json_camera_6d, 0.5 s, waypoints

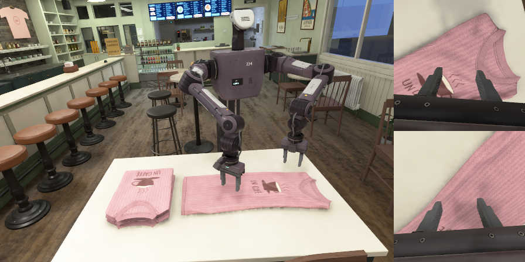R 146 236 970, 6 91 42, -78 -21 58, 60. L 471 153 1102, 7 91 41, 82 19 -54, 58. Base. Camera 752, -7 -91 -42
{"right": {"position": [0.146, 0.236, 0.970], "rotation": [-0.618, 0.364, -0.697, -0.784, -0.213, 0.583], "gripper": 0.060}, "left": {"position": [0.471, 0.153, 1.102], "rotation": [0.572, -0.371, 0.732, 0.818, 0.187, -0.545], "gripper": 0.058}, "base": [0.000, 0.000, 0.000]}

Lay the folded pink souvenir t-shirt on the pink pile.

{"right": {"position": [0.228, 0.243, 1.023], "rotation": [-0.122, 0.435, -0.892, -0.990, 0.007, 0.138], "gripper": 0.059}, "left": {"position": [0.277, 0.186, 1.139], "rotation": [0.116, -0.379, 0.918, 0.991, -0.013, -0.131], "gripper": 0.060}, "base": [0.000, 0.000, 0.000]}
